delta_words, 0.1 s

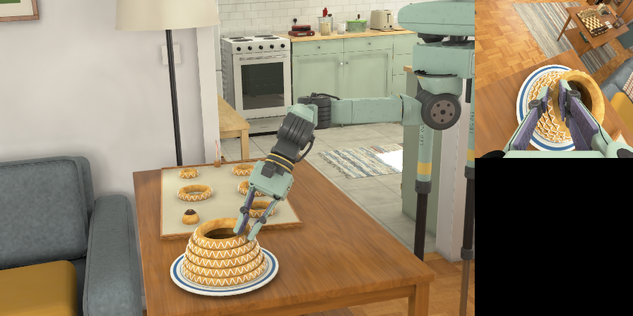R -5 504 1115, -49 76 -42, -86 -34 37, 18. Base. Camera 614, -1 29 96, 100 5 0

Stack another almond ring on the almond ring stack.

R down 1 tipaway 0 open 15 B500500500
